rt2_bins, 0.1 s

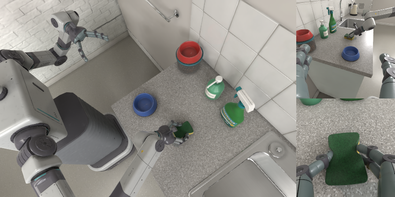R 576 -463 27, 74 -14 -65, -19 -98 0, 43, tips 0 -30 146, 12 28 147, -12 30 147. L 451 67 273, 29 -91 -28, -95 -30 -2, 126, tips 0 75 145, 12 -74 147, -12 -74 147. Camera 461 -587 891, 8 40 -91, 82 -54 -17

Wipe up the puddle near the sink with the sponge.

0 121 134 128 128 128 128 199 128 129 128 128 128 128 128 128 128 128 128 128 128 128 128 0 128 128 128 128 128 128 128 128 128
